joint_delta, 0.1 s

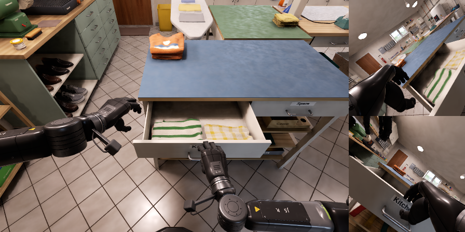R joints 34 45 -90 126 -47 -77 95, 391 -102 837, 66 9 -75, 74 10 66, 29, tips 15 25 124, 21 69 125, 4 69 125, -12 70 121, -27 71 109. L joints 76 64 -92 132 12 -44 73, 458 141 963, 42 -21 -88, -79 40 -47, 50, tips 15 -14 124, 21 -79 125, 4 -79 125, -12 -80 122, -28 -81 109. Torso joints 298. Base. Head 0 46. Camera 89 0 1387, 67 0 -74, 0 -100 0

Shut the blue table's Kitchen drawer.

R465469492453435468528499t500500500i500499500m500501500r500499500l500500500 L500500500500500500500499t500500500i500500500m500500500r500500500l500500500
